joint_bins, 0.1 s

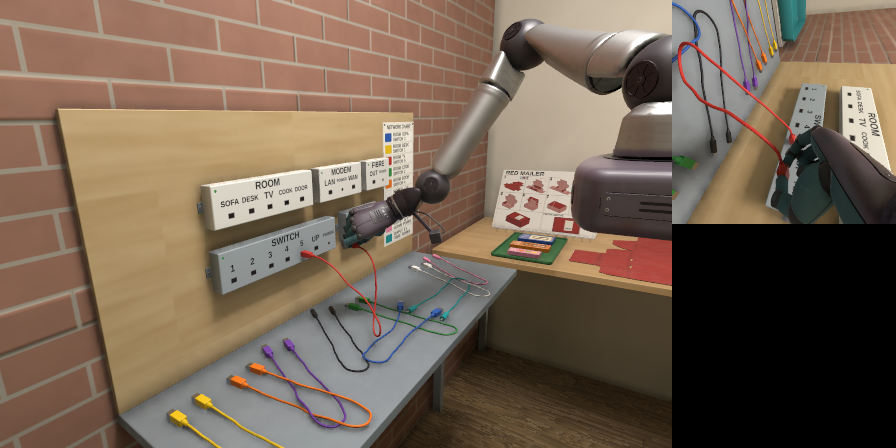R joints 42 72 36 104 -47 -28 -85, 619 -3 1003, 76 -18 -63, 23 97 0, 3, tips 18 34 107, 18 59 109, 7 45 63, -10 43 56, -22 42 51. Torso joints 910. Base. Camera 79 723 1278, 61 -76 -24, -79 -62 -4

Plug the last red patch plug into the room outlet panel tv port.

120 120 129 135 137 124 124 0 128 128 128 128 128 128 128 128 128 128 128 128 128 128 128 128 128 128 128
